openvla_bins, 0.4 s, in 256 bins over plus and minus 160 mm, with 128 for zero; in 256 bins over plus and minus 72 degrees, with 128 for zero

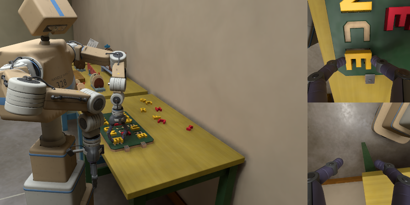R -223 280 916, -5 93 36, -30 -36 88, 59, tips 0 -38 146, 0 37 146. L -196 196 1348, -5 93 35, 88 -13 45, 44, tips 0 30 146, 0 -30 146. Base. Camera 701, 5 -93 -36

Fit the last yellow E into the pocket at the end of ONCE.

128 128 128 128 128 128 120 128 128 128 128 128 128 127 128 129 128 128 128 59 128 128 128 128 128 128 128 128 128
